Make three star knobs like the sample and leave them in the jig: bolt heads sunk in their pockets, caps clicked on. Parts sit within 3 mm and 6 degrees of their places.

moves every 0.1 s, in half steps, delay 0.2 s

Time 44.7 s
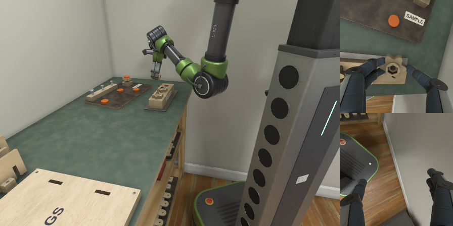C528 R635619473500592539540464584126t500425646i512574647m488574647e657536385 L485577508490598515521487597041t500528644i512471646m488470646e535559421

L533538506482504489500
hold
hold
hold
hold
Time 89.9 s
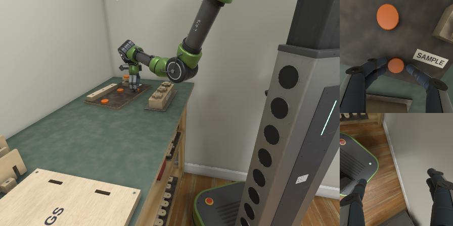C528 R635619473500592539540464584126t500425646i512574647m488574647e657536385 L450598513500600500516500599043t500531646i512470647m488471647e511551439

Lt500488500i500512500m500512500
Lt500496499i500503499m500503499
Lt500497500i500503500m500503500
Lt500496499i500503499m500503499
Lt500490497i500508498m500508498
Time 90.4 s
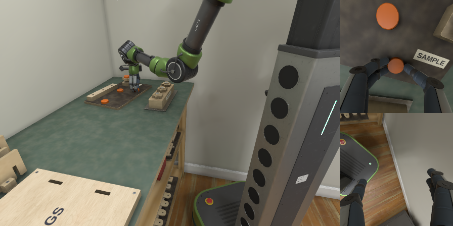C528 R635619473500592539540464584126t500425646i512574647m488574647e657536385 L450599513500600500516500599032t500525646i512476647m488476647e511551439

Lt500485495i500512497m500512497
Lt500485495i500512497
hold
Lm500511497
Lt500487496
hold
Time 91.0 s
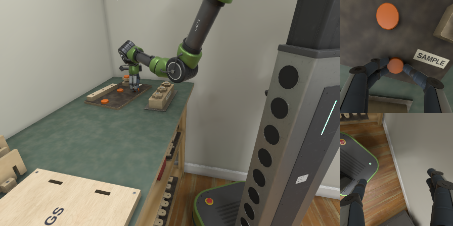C528 R635619473500592539540464584126t500425646i512574647m488574647e657536385 L450599513500600500516500599028t500522645i512477647m488477646e511551439

hold
L502468499505502503500
L509436498510504509500
L526402494520506517500
L550388490525508523500
L582394485527512523500
L611412482522514518500
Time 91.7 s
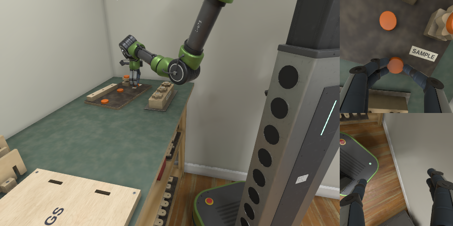C528 R635619473500592539540464584126t500425646i512574647m488574647e657536385 L451589513495600506518495598028t500522645i512477647m488477646e513552437

L632442481511516507500
L643466481499516496500
L648486485485516486500
L644500486474514481500
L622518489470512480500
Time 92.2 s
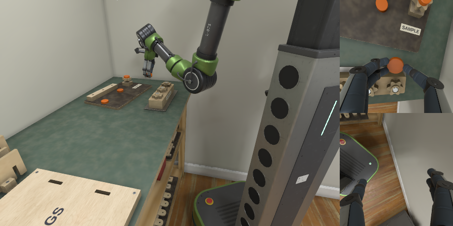C528 R635619473500592539540464584126t500425646i512574647m488574647e657536385 L476575510489598516529488595028t500522645i512477647m488477646e529557426

L593532490473508483500
L557530493
L528520495491502494500
hold
hold
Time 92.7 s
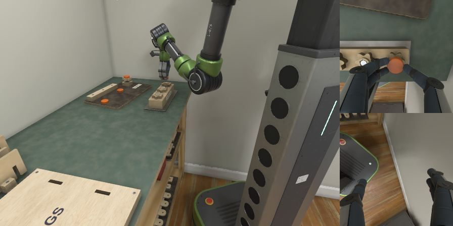C528 R635619473500592539540464584126t500425646i512574647m488574647e657536385 L494580508499600501533499594028t500522645i512477647m488477646e532558425

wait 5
L500500500
hold
hold
hold
L500500500498500500500
L502506499498500501500
L502510499496500501500
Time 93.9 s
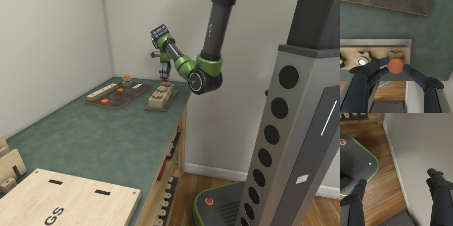C528 R635619473500592539540464584126t500425646i512574647m488574647e657536385 L494580508500600501534499594028t500522645i512477647m488477646e532558426

L504514499
L502514499
L502514499
L500514498
L500514498
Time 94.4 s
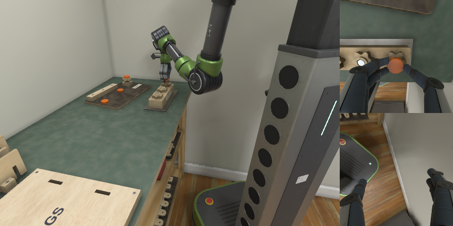C528 R635619473500592539540464584126t500425646i512574647m488574647e657536385 L494582508500600499534501594028t500522645i512477647m488477646e532558426

L500512500
L502510500
Lt500491498i500509498m500508498
Lt500497499i500503499m500503499
L500500498t500501500i500499500m500499500
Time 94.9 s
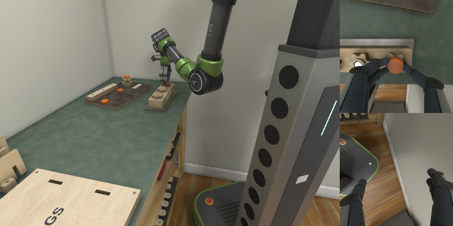C528 R635619473500592539540464584126t500425646i512574647m488574647e657536385 L494585508500600498534502594028t500522645i512477647m488477646e533558425

Lt500502500i500497500m500497500
Lt500503500i500496500m500496500
Lt500504500i500495500m500495500
Lt500505500
Li500498500
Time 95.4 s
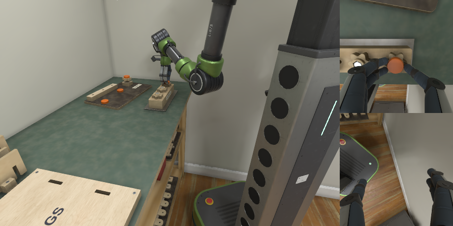C528 R635619473500592539540464584126t500425646i512574647m488574647e657536385 L494585508500600499534501594035t500526645i512473647m488474647e533558425

hold
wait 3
L500486500
L500476500t500496500i500505500m500504500
L500474500t500489500i500511500m500511500
L500480500502500500500t500497499i500503499m500503499
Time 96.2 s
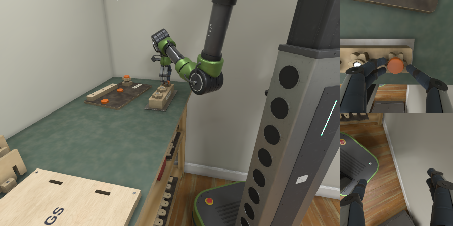C528 R635619473500592539540464584126t500425646i512574647m488574647e657536385 L494584508500600499534501594042t500530645i512471647m488471647e533558425

Lt500498500i500503500m500502500
Lt500499500i500501500m500501500
Lt500494499i500505499m500505499
Lt500498500i500503500m500503500
Lt500491500i500510500m500510500
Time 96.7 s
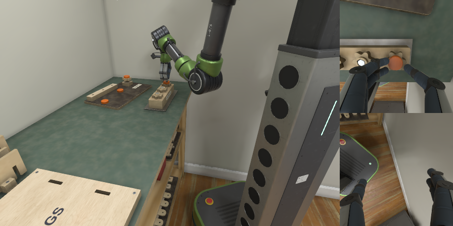C528 R635619473500592539540464584126t500425646i512574647m488574647e657536385 L494582508499600499533501594031t500524645i512477647m488476646e532558426

Lt500500501i500501500m500500501
Lt500495499i500504499m500503499
Lt500496500i500505500m500505500
Li500504500m500505500
Li500504501
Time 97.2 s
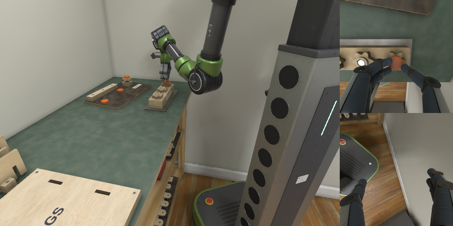C528 R635619473500592539540464584126t500425646i512574647m488574647e657536385 L494582508499600499534501594018t500518645i512483646m488483646e532558426

Lt500501500i500501500m500501500
Lt500496499i500504499m500503499
Lt500498500i500502500m500502500
Lt500497499i500503499m500502499
Lt500495498i500505498m500505498
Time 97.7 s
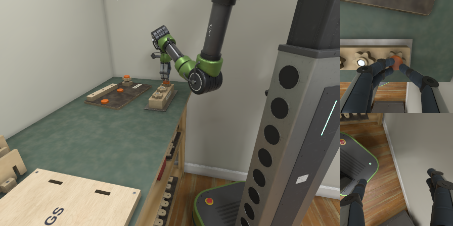C528 R635619473500592539540464584126t500425646i512574647m488574647e657536385 L494582508499600499534501594007t500512645i512489646m488488646e532558426

Lt500499500i500501500m500501500
L500500500t500497499i500503499m500503499
L500504500t500495498i500504499m500504499
L500508498t500501501i500499501m500499501
L500512498t500499500i500501500m500501500
L500514498t500505503i500496502m500497502
